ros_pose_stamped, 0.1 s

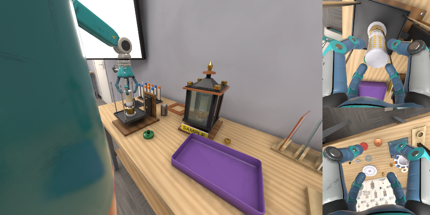R 274 -328 1152, 1 0 -100, 78 63 0, 60, tips 0 -36 123, 36 0 123, 0 37 123, -37 0 123. L 281 654 967, -1 0 -100, 36 93 0, 51, tips 0 32 123, 33 0 123, 0 -32 123, -33 0 123. Base. Head 57 24. Camera 126 78 1126, 49 77 -41, 84 -54 0
right_pose: {position: {x: 0.2740, y: -0.3283, z: 1.1515}, orientation: {x: 0.433, y: 0.902, z: 0.000, w: 0.005}}
right_gripper: {position: 0.0595}
right_thumb: {thumb_x: 0.0000, thumb_y: -0.0362, thumb_z: 0.1226}
right_index: {index_x: 0.0364, index_y: 0.0000, index_z: 0.1230}
right_middle: {middle_x: 0.0000, middle_y: 0.0367, middle_z: 0.1229}
right_ring: {ring_x: -0.0369, ring_y: 0.0000, ring_z: 0.1227}
left_pose: {position: {x: 0.2815, y: 0.6545, z: 0.9670}, orientation: {x: -0.184, y: -0.983, z: -0.001, w: 0.004}}
left_gripper: {position: 0.0514}
left_thumb: {thumb_x: 0.0000, thumb_y: 0.0323, thumb_z: 0.1229}
left_index: {index_x: 0.0326, index_y: 0.0000, index_z: 0.1226}
left_middle: {middle_x: 0.0000, middle_y: -0.0325, middle_z: 0.1228}
left_ring: {ring_x: -0.0325, ring_y: 0.0000, ring_z: 0.1229}
base: {forward: 0.0000, left: 0.0000, turn_left: 0.000}
head: {pan: 0.999, tilt: 0.422}

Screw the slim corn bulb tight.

right_pose: {position: {x: 0.2741, y: -0.3283, z: 1.1515}, orientation: {x: 0.433, y: 0.902, z: 0.000, w: 0.005}}
right_gripper: {position: 0.0592}
right_thumb: {thumb_x: 0.0000, thumb_y: -0.0355, thumb_z: 0.1226}
right_index: {index_x: 0.0360, index_y: 0.0000, index_z: 0.1229}
right_middle: {middle_x: 0.0000, middle_y: 0.0368, middle_z: 0.1229}
right_ring: {ring_x: -0.0371, ring_y: 0.0000, ring_z: 0.1227}
left_pose: {position: {x: 0.2817, y: 0.6545, z: 0.9668}, orientation: {x: 0.038, y: -0.999, z: 0.000, w: 0.005}}
left_thumb: {thumb_x: 0.0000, thumb_y: 0.0324, thumb_z: 0.1229}
left_index: {index_x: 0.0327, index_y: 0.0000, index_z: 0.1225}
left_middle: {middle_x: 0.0000, middle_y: -0.0331, middle_z: 0.1227}
left_ring: {ring_x: -0.0333, ring_y: 0.0000, ring_z: 0.1229}
base: {forward: 0.0001, left: 0.0000, turn_left: 0.001}
